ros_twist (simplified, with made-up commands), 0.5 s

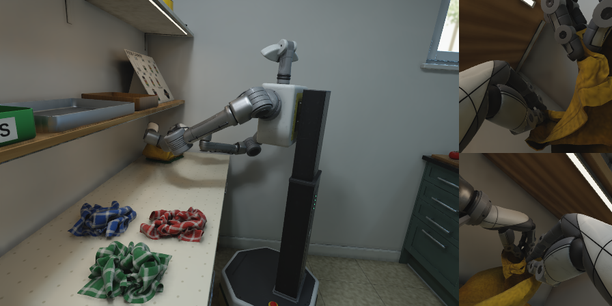R 733 2 971, 77 17 -61, 61 7 79, 0, tips 19 51 132, 24 61 136, 5 60 136, -11 53 131. L 860 25 969, 68 -49 -54, -23 56 -80, 0, tips 18 -46 133, 25 -58 136, 6 -55 135, -11 -51 131. Base. Camera -281 1248 1313, 42 -87 -26, -89 -45 7

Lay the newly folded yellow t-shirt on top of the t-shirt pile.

right_twist: {linear: {x: 0.020, y: -0.108, z: -0.075}, angular: {x: 0.07, y: 0.35, z: -0.29}}
right_gripper: {position: 0.000}
right_thumb: {thumb_x: 0.000, thumb_y: 0.000, thumb_z: 0.000}
right_index: {index_x: 0.000, index_y: 0.000, index_z: 0.000}
right_middle: {middle_x: 0.000, middle_y: 0.000, middle_z: 0.000}
right_ring: {ring_x: 0.000, ring_y: 0.000, ring_z: 0.000}
left_twist: {linear: {x: 0.020, y: -0.108, z: -0.075}, angular: {x: 0.14, y: 0.28, z: 0.06}}
left_gripper: {position: 0.000}
left_thumb: {thumb_x: 0.000, thumb_y: 0.000, thumb_z: 0.000}
left_index: {index_x: 0.000, index_y: 0.000, index_z: 0.000}
left_middle: {middle_x: 0.000, middle_y: 0.000, middle_z: 0.000}
left_ring: {ring_x: 0.000, ring_y: 0.000, ring_z: 0.000}
cmd_vel: {linear: {x: 0.000, y: 0.000}, angular: {z: 0.000}}
